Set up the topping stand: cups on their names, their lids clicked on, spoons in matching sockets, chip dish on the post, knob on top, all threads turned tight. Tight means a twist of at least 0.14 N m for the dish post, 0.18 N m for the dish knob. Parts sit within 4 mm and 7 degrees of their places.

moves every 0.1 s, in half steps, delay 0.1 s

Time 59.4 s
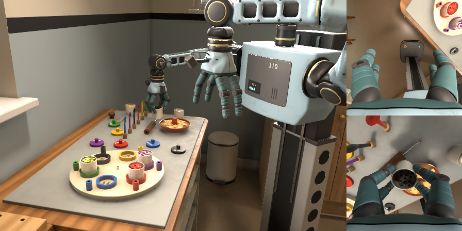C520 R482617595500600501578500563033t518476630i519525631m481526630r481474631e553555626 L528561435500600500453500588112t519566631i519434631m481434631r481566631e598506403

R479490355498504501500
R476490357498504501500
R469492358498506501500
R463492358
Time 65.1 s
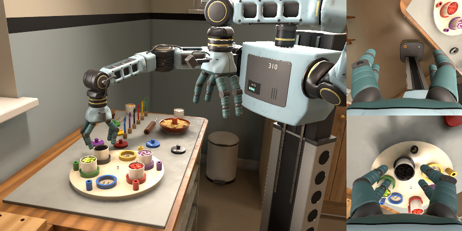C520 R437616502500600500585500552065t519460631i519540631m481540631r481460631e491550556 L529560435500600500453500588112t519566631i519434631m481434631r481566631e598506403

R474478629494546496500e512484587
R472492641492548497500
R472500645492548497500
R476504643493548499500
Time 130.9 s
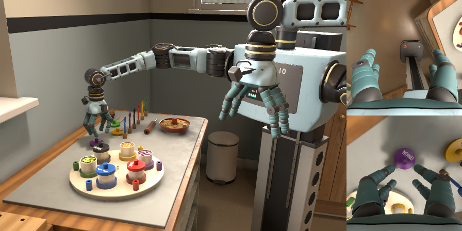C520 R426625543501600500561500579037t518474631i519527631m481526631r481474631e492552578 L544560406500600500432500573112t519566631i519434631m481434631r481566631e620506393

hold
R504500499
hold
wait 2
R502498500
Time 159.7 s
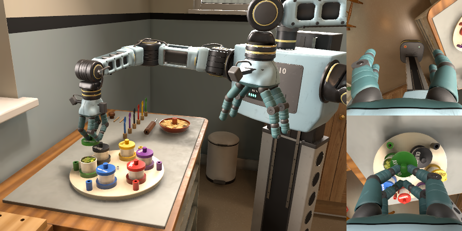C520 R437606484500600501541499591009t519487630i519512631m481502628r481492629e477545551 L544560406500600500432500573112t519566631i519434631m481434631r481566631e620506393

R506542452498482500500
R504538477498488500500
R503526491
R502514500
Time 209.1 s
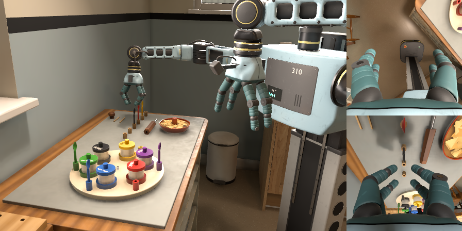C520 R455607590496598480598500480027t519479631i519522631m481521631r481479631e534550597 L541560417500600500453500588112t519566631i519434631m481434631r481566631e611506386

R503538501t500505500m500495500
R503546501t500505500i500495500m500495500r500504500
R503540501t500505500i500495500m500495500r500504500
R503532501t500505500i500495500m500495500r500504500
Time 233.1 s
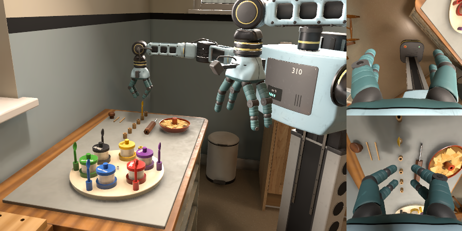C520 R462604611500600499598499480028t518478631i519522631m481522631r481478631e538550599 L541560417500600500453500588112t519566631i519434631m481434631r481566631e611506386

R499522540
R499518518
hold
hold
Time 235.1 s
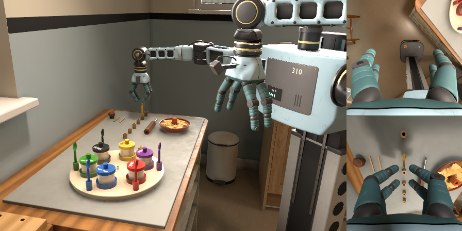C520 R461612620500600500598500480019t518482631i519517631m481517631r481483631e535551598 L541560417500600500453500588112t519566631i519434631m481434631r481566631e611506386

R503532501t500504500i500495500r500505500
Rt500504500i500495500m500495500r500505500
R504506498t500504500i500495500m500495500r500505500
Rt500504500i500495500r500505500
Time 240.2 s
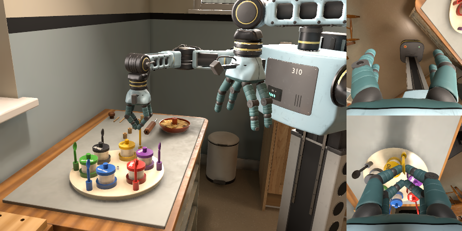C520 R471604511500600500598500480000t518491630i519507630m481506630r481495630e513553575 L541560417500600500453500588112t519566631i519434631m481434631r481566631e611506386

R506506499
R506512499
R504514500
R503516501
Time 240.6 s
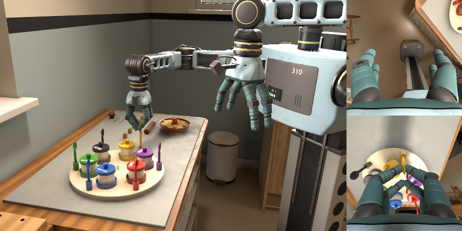C520 R471605511500600500598500480000t518491630i519507630m481506630r481495630e513554575 L541560417500600500453500588112t519566631i519434631m481434631r481566631e611506386

R503514501
R503510501
hold
hold
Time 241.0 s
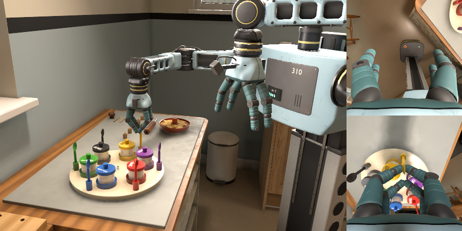C520 R471608511500600500598500480000t518491630i519507630m481506630r481495630e513554575 L541560417500600500453500588112t519566631i519434631m481434631r481566631e611506386

hold
hold
R502512499
R502524499
R502530499
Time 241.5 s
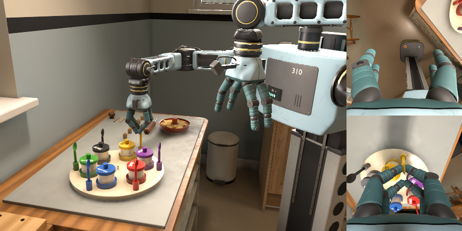C520 R471609511500600500598500480000t518491630i519507630m481506630r481495630e513555576 L541560417500600500453500588112t519566631i519434631m481434631r481566631e611506386

R502526499
R503518501
hold
hold
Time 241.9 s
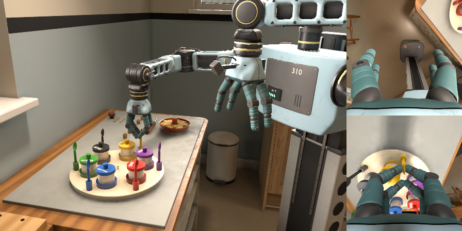C520 R471613511500600500598500480000t518491630i519507630m481506630r481495630e513556575 L541560417500600500453500588112t519566631i519434631m481434631r481566631e611506386

hold
R502502499
hold
Rt500505498i500490496m500492496r500508496
R502502499500498500500t500501500i500501500m500501500r500501500
Rt500498500i500502500m500502500r500498500
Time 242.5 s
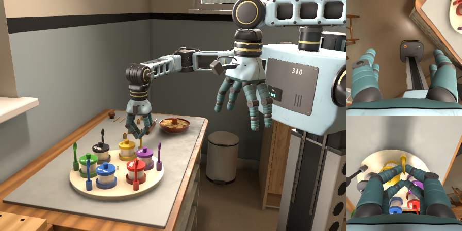C520 R471613511500600500598500480000t518491630i519507630m481506630r481495630e513556575 L541560417500600500453500588112t519566631i519434631m481434631r481566631e611506386

Rt500496500i500504500m500504500r500496500
R503500501t500489500i500511500m500511500r500487500
Rt500480501i500520500m500519501r500480501
R503490501t500485501i500517501
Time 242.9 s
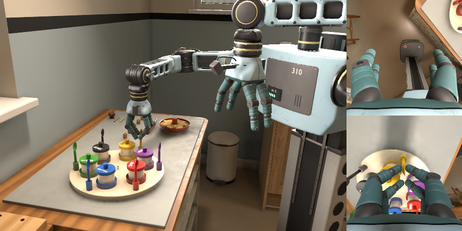C520 R471614511500600500598500481009t518486630i519511631m481510630r481491630e513556575 L540560417500600500453500588112t519566631i519434631m481434631r481566631e611506386

R502480499i500511500r500488500
R503462501500496500500t500498500r500494500
R505444502500492500500e497478499
R510438513500482500500
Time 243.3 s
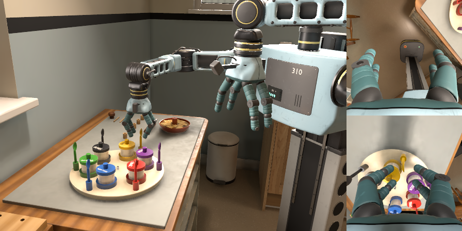C520 R471611511500600500598500481040t518472631i519527631m481527631r481473631e513555575 L541560417500600500453500588112t519566631i519434631m481434631r481566631e611506386

R519446527500468500500m500501500
R527462540500458500500
R532474549500452500500
R533484553500450500500
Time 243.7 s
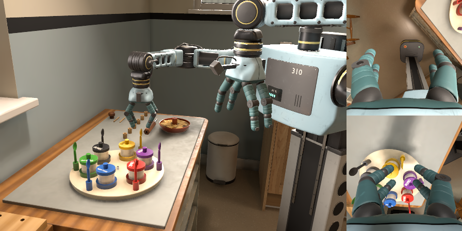C520 R474602514500600500600500496040t518472631i519528631m481528631r481472631e515552579 L541560417500600500453500588112t519566631i519434631m481434631r481566631e611506386

R536490554500450500500
R536494554502450499500
R537498556502448499500
R537500556502448499500
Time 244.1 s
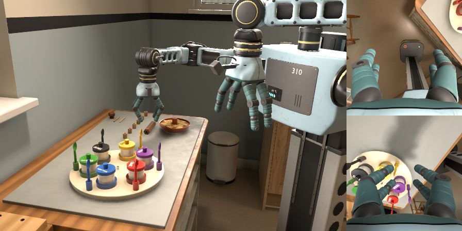C520 R479600523500600500597501524040t518472631i519528631m481528631r481472631e522551587 L541560417500600500453500588112t519566631i519434631m481434631r481566631e611506386

R537500556500450500500
R535500557500450500500
R533500557500450500500
R532502560502450499500
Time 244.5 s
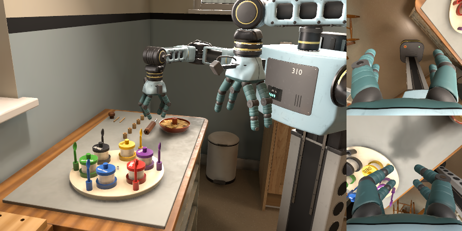C520 R484600533499600500586501550040t518472631i519528631m481528631r481472631e530550594 L541560417500600500453500588112t519566631i519434631m481434631r481566631e611506386

R530502559502450499500
R528502560502448499500
R526500561500448500500
R522500562500448500500
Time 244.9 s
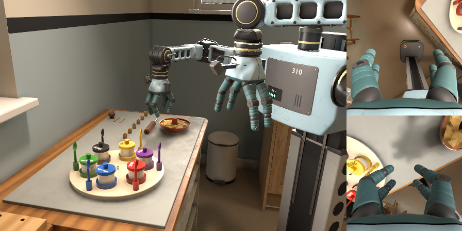C520 R489601542500600500568500573040t518472631i519528631m481528631r481472631e539549600 L541560417500600500453500588112t519566631i519434631m481434631r481566631e611506386

R519500564500450500500
R514502564502450499500
R512502565502450499500e545502517
R508502565502450499500e544502515
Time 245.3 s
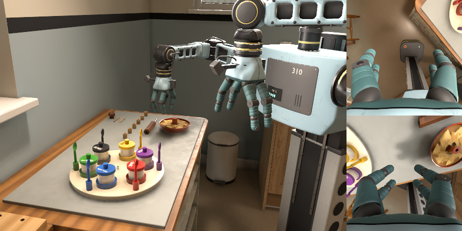C520 R492601553500600500545501589040t518472631i519528631m481528631r481472631e549548604 L541560417500600500453500588112t519566631i519434631m481434631r481566631e611506386

R506502566500450500500
R502502565500448500500
R499500564500448500500
R494500564500448500500
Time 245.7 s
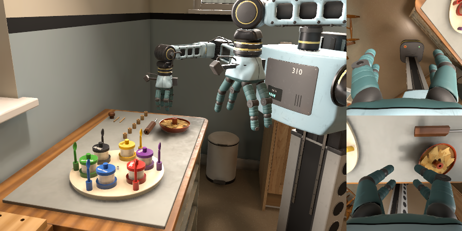C520 R492602564500600500518500598040t518472631i519528631m481528631r481472631e556548607 L541560417500600500453500588112t519566631i519434631m481434631r481566631e611506386

R490500564500450500500
R487502563503450501500
R485502562503450501500
R482502561501448502500
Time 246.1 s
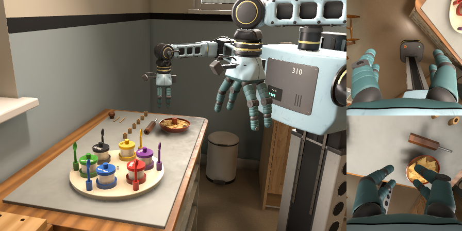C520 R491602574500600499489501599040t518472631i519528631m481528631r481472631e560547607 L541560417500600500453500588112t519566631i519434631m481434631r481566631e611506386

R479500560500448500500e498508501
R477502559500448500500
R477504559500448500500
R479510558503450501500
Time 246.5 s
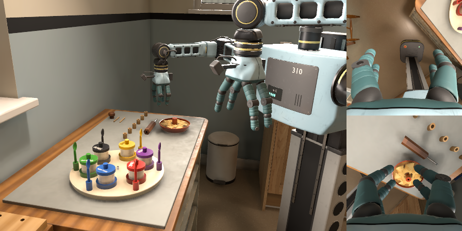C520 R487603584500600499461501592040t518472631i519528631m481528631r481472631e560547608 L541560417500600500453500588112t519566631i519434631m481434631r481566631e611506386

R478514557501450502500
R479520556501450502500
R480526553501448502500
R482534548501448502500
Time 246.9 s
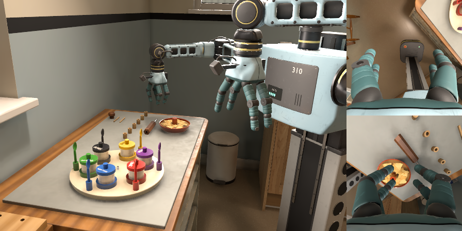C520 R483605594500600499436501577040t518472631i519528631m481528631r481472631e558547607 L541560417500600500453500588112t519566631i519434631m481434631r481566631e611506386

R484542542501448502500
R487548535501450502500
R491554528503450501500
R495556522503450501500
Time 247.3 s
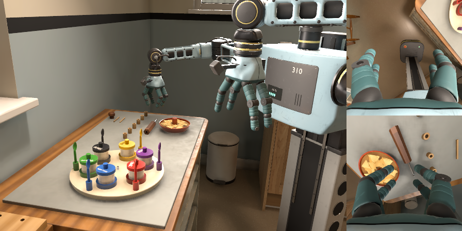C520 R480612601500600499417501556040t518472631i519528631m481528631r481472631e556548607 L541560417500600500453500588112t519566631i519434631m481434631r481566631e611506386

R496560515501448502500e483512497
R499556512501454502500
R500548504501466502500
R501532502500480500500
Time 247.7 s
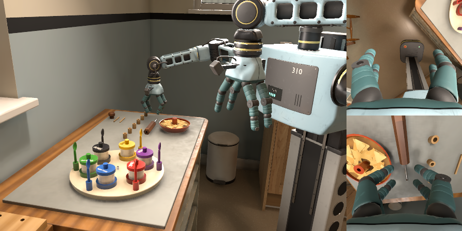C520 R479622604500600500405500530040t518472631i519528631m481528631r481472631e553549606 L541560417500600500453500588112t519566631i519434631m481434631r481566631e611506386

R502520499500490500500
hold
hold
hold
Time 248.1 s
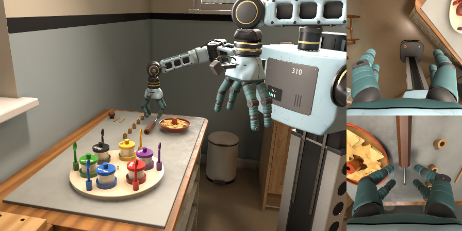C520 R478626605500600500402500521040t518472631i519528631m481528631r481472631e552549606 L541560417500600500453500588112t519566631i519434631m481434631r481566631e611506386

hold
hold
Re495482498 Le500500500
Re489470494
Re486466493
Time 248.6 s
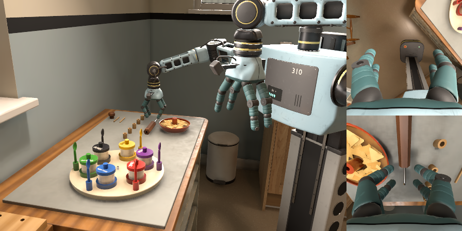C520 R478626605500600500402500521040t518472631i519528631m481528631r481472631e552549606 L541560417500600500453500588112t519566631i519434631m481434631r481566631e611506386

Re485462491
Re482464491
Re484464490
Re483464488
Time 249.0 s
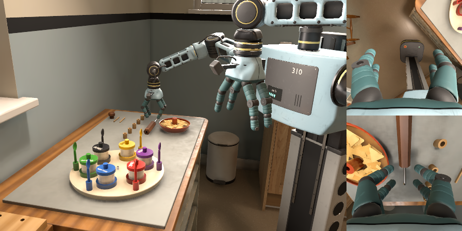C520 R478627605500600500402500521040t518472631i519528631m481528631r481472631e549543604 L541560417500600500453500588112t519566631i519434631m481434631r481566631e611506386

Re483462486
Re482462484
Re478462481
Re477462480
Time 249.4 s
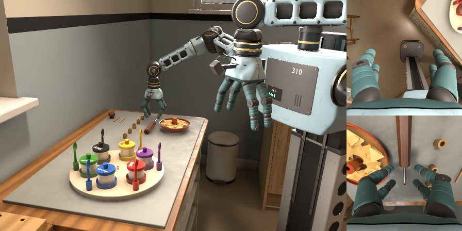C520 R478626605500600500402500521040t518472631i519528631m481528631r481472631e547537602 L541560417500600500453500588112t519566631i519434631m481434631r481566631e611506386

R500500500499500494500t500503499i500496499m500496499r500504499e472482482
R498504501496498482500t500507498i500489497m500488497r500512497e463516486
R494510501493498470500t500503499i500495499m500494499r500506499
R492516502490498460500t500499501i500502501m500502501r500498501
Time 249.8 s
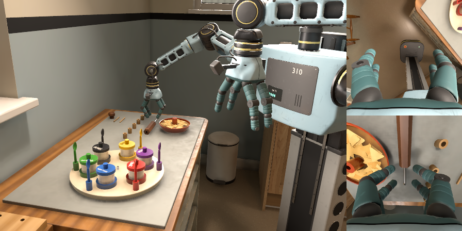C520 R478627605506600499402506521031t518476630i519523630m481522630r481478630e542533599 L541560417500600500453500588112t519566631i519434631m481434631r481566631e611506386

R495526503492500459500m500506501
R498538501493500466500
R504546498496502478500r500497500e475622479
R507542497499502487500e490596483
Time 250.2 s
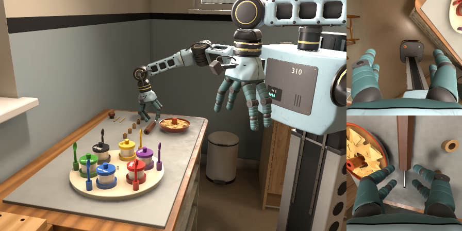C520 R476631605526596494406527519037t518473631i519526631m481526631r481474631e535551598 L540560417500600500453500588112t519566631i519434631m481434631r481566631e611506386

R511532499e498564490
R510518502e500536496
hold
hold
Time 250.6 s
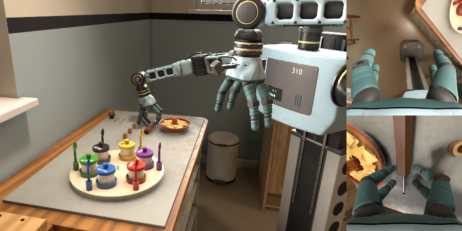C520 R477636605529595493407530520037t518473631i519526631m481526631r481473631e534563596 L541560417500600500453500588112t519566631i519434631m481434631r481566631e611506386

Rm500500501
hold
Rt500506500i500495501m500496501r500506500
Rt500502499i500499500m500499500r500502499
Rt500505499i500493499m500493499r500507499
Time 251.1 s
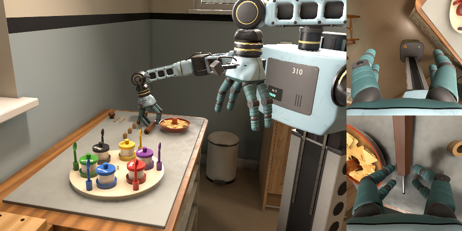C520 R477636605529596494407530520035t518474631i519525631m481526631r481474631e534563596 L541561417500600500453500588112t519566631i519434631m481434631r481566631e611506386

Rt500507498i500489497m500489497r500510497
hold
Ri500492498r500508498
Rt500505499i500493499m500495499
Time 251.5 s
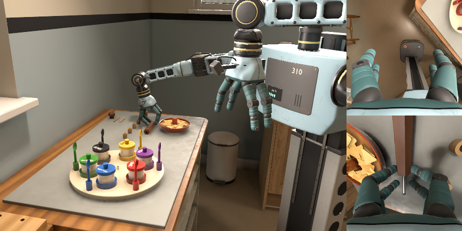C520 R477636605529595494407530520023t518480630i519519629m481517629r481483629e534563596 L541560417500600500453500588112t519566631i519434631m481434631r481566631e611506386

Rm500497500r500503500
Rt500505499
Rt500506499i500492498
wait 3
R503488501503502505500t500504499i500493499
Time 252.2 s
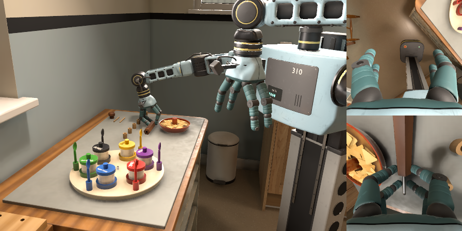C520 R477636605530595493407531520023t518481630i519519630m481512628r481488628e534564595 L541560417500600500453500588112t519566631i519434631m481434631r481566631e611506386

R501476497504502509500i500494499m500501501r500499501
R498456486505500515500m500502501r500498501e494364505
R499442474505500520500t500503499i500494499e491332491
R499430461505500526500
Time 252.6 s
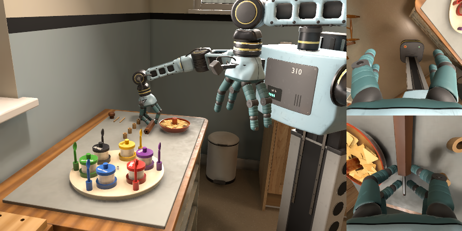C520 R477634605526596495406526521023t518480630i519519630m481513629r481487629e534555597 L540560417500600500453500588112t519566631i519434631m481434631r481566631e611506386

R501422453508502532500r500499500
R499424445507504534500i500495498m500501500
R498432435506504532500r500499500
R493446424502502523500
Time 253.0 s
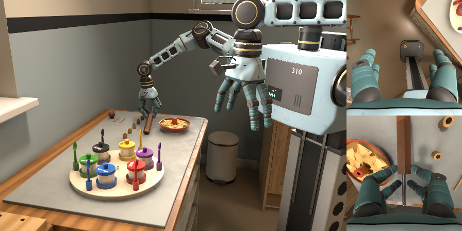C520 R475623597510599500403510521023t518480630i519519631m481514629r481486629e536528594 L541560417501600500453500588112t519566631i519434631m481434631r481566631e611506386

R487462415
R486478416
R485490425
R488498441
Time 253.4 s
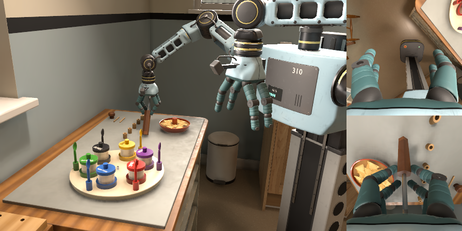C520 R473616585500600501402500522023t518481630i519519630m481515629r481485629e538520591 L541560417500600500453500588112t519566631i519434631m481434631r481566631e610506386

R492502455
R498502472
hold
Rt500502500i500495499
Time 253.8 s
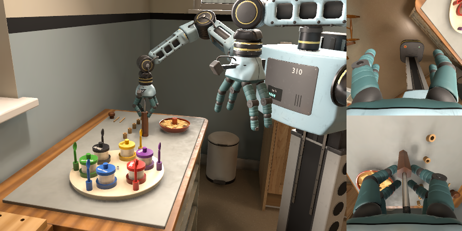C520 R471616576500600501402500522023t518481630i519519630m481515629r481485629e535520590 L541560417500600500453500588112t519566631i519434631m481434631r481566631e611506386

hold
hold
Rt500504499i500495499r500501500
Re509526520
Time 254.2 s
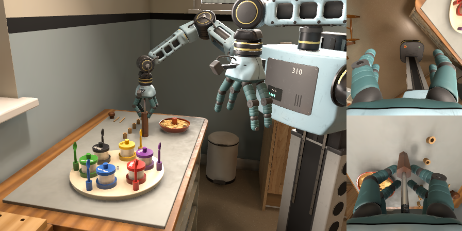C520 R471616576500600501402500522023t518480631i519519630m481515629r481485629e535520590 L541560417500600500453500588112t519566631i519434631m481434631r481566631e611506386

Re518552538
Re522570547
Re520576544
Re517576536
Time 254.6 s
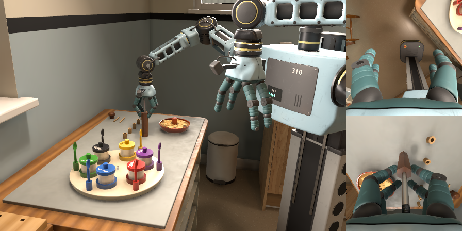C520 R471616576500600500402500522023t518481631i519519630m481515629r481486629e538526594 L541560417500600500453500588112t519566631i519434631m481434631r481566631e611506386

Re513568527
Re509560520
Re507554515
Re505546511
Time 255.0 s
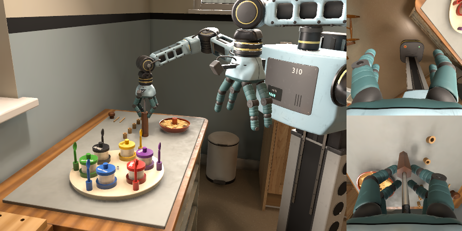C520 R471616576500600500402500522023t518481630i519519630m481515629r481486629e540537600 L541560417500600500453500588112t519566631i519434631m481434631r481566631e611506386

Re503538507
Re503536507
hold
Re502528504
